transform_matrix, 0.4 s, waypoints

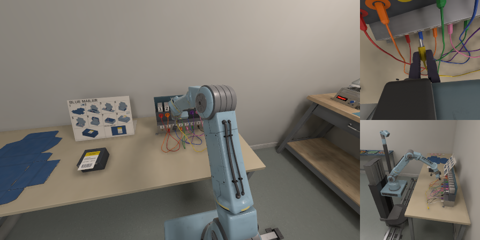R 681 88 159, 44 0 -90, -1 -100 0, 11. Base. Camera 25 170 672, 78 -14 -61, -17 -99 0
matrix: 0.897 -0.011 0.443 0.681 -0.012 -1.000 -0.002 0.088 0.442 -0.003 -0.897 0.159; gripper: 0.011
base: 0.000 0.000 0.000

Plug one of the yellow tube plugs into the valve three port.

matrix: 0.895 -0.009 0.446 0.736 -0.010 -1.000 0.000 0.094 0.446 -0.004 -0.895 0.154; gripper: 0.000
